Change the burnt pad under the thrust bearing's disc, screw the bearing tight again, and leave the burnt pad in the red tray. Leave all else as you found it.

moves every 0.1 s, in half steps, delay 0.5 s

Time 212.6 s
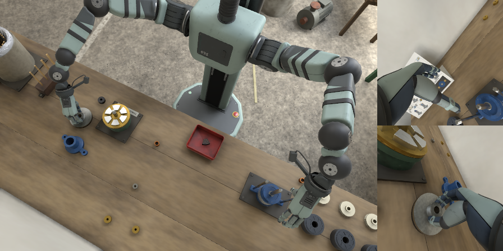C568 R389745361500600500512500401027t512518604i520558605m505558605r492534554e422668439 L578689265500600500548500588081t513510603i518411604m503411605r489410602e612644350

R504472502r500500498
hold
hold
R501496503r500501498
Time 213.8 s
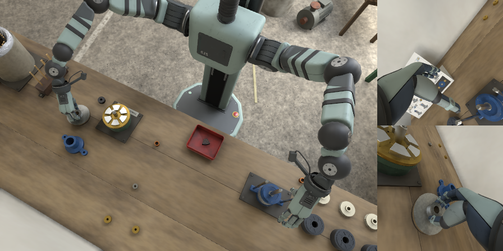C568 R388737361500600500512500401027t512519604i520558606m505558605r492535548e423663441 L577689265500600500548500588081t513510603i518411604m503411605r489410602e612644350

R593456493504500500500
R602478493504500500500
R604490489504500500500
R603496491505500498500
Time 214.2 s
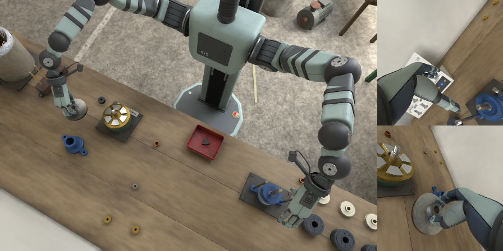C568 R393720361500600500511500401027t512519604i520558606m505558605r492536547e428653443 L577689265500600500548500588081t513510603i518411604m503411605r489410602e612644350

R594496491505500498500
R570504495
R542508496
R518506500
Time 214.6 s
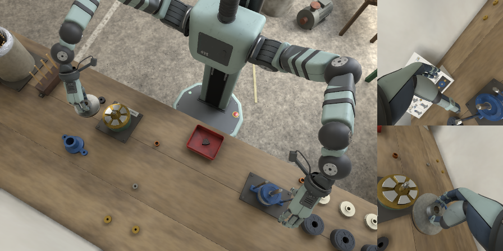C568 R409712359500600503511503401027t512519604i520558606m505558605r492536547e430648446 L578689265500600500548500588081t513510603i518411604m503411605r489410602e612644350

hold
hold
R501496503
Rt504521494
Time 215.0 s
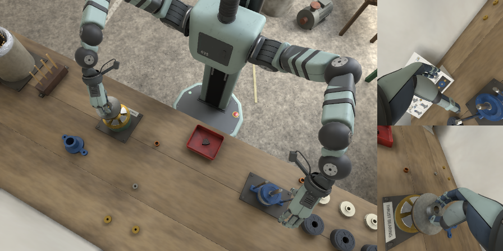C568 R428713356501600507511506401027t512519604i520558606m505558605r492536547e433644446 L578689265500600500548500588081t513510603i518411604m503411605r489410602e612644350

R501500503502500501500
R500506504504500502500
R501508503504500502500
R502508501504500500500
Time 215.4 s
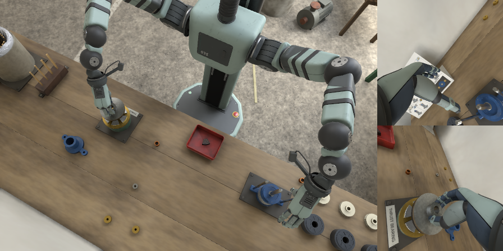C568 R430714356501600507511506401027t512519604i520558606m505558605r492536547e433644445 L577689265500600500548500588081t513510603i518411604m503411605r489410602e612644350

R501508498504500500500
R500508500
R502506501
R501506503
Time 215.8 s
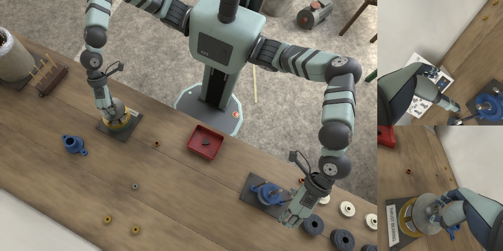C568 R430716356500600508511508401027t514519604i520558606m505557605r492536547e434644444 L578689265500600500548500588081t513510603i518411604m503411605r489410602e612644350

R501506503t501521494
R501506503
R501504503
R502500505
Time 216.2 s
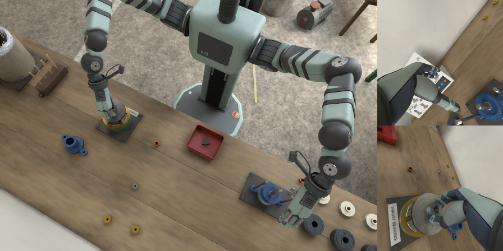C568 R430718356500599511511510401027t514519604i520558606m505557605r492536547e434644442 L578689265500600500548500588081t513510603i518411604m503411605r489410602e612644350

R501498507
R501498507
R501500507496500500500
R501502507491500500500
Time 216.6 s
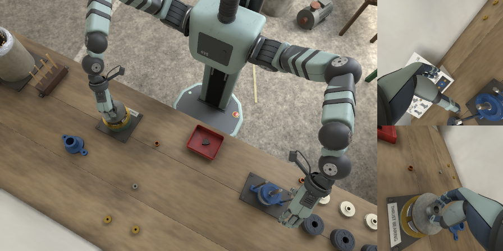C568 R430720356500599510511510401027t513519604i520558606m505557605r492536547e433645442 L578689265500600500548500588081t513510603i518411604m503411605r489410602e612644350

R500502509487494498500
R500504509486486497500
R499506506487478498500
R500506504492468498500
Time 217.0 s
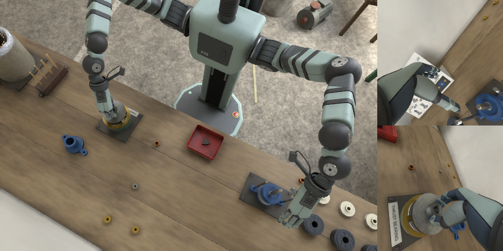C568 R430721356500599510511510401027t513519604i520559606m505558605r492536547e433645443 L578689265500600500548500588081t513510603i518411604m503411605r489410602e612644350

R501506503496462498500
R501504503498462499500
R501504503500462500500
R501504503500462500500
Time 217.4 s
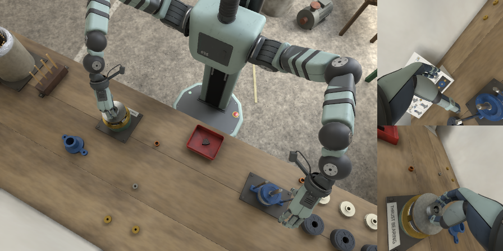C568 R430722357501600501518501402026t513519604i520559606m505558605r492536547e429649447 L578689265500600500548500588081t513510603i518411604m503411605r489410602e613644350

R503504504500462500500
R503504504500466500500
R501502503500472500500
R501502503500480500500t503518495i498488496m500492497
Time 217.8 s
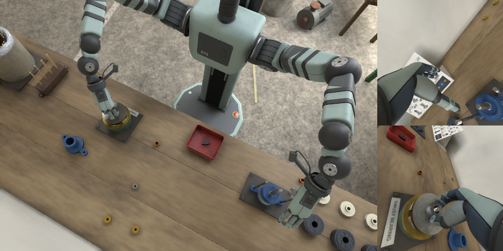C568 R430724357502600499540498408026t512519604i520559606m505558605r492536547e428651446 L578689265500600500548500588081t513510603i518411604m503411605r489410602e612644350

R501500503499488502500t501508499i499494499m500497499
Rt499500500i500501500m500501500
R503498504500500500500t499500500
R501500503t500500499i500501500m500501500
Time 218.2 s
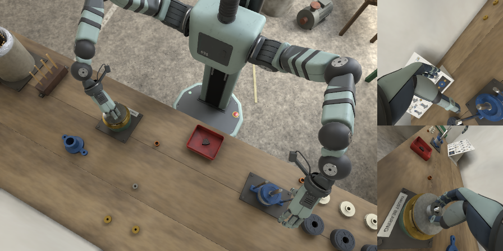C568 R430726357502600499565498424026t512519604i520559606m505558605r492536547e429652439 L578689265500600500548500588081t513510603i518411604m503411605r489410602e612644350

Rt500499500
Rt500499500i500502500m500502500
Rt501495500i500506500m500506500r500499501
Rt501493500i500509499m500509500r500499504
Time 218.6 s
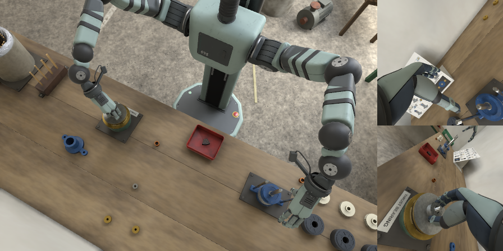C568 R430726357502600499570498429028t512518605i520559606m505559605r492536547e429652438 L578689265500600500548500588081t513510603i518411604m503411605r489410602e613644350

Rr500498505
Rr500499505
Ri500501500r500499504
Rr500500503
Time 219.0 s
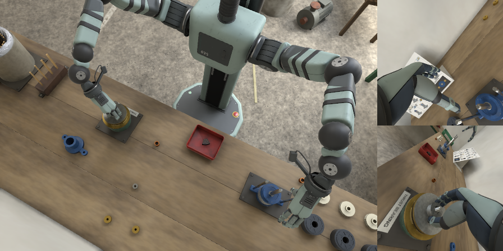C568 R430726357502600499570498429033t512516604i520562606m505561605r492536547e429652438 L578689265500600500548500588081t513510603i518411604m503411605r489410602e612644350

hold
Rr500500501
hold
hold
